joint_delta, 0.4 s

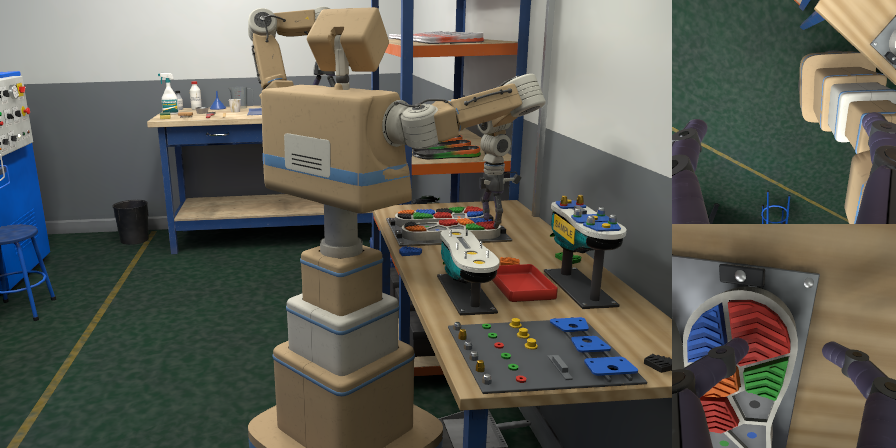R joints 108 30 -125 103 -60 8 -75, 397 -254 65, 1 1 -100, -57 -82 -2, 62, tips 0 -38 146, 0 40 146. L joints -3 147 30 108 -83 59 -139, 286 373 385, 0 0 -100, 0 -100 0, 126, tips 0 75 146, 0 -74 147. Torso joints 486. Base. Camera -1219 -1316 649, 64 70 -30, 73 -68 -2

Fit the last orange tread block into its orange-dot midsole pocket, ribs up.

R507635504630459432879502t500498500i500501500 L499500500500501499501500 B500500500
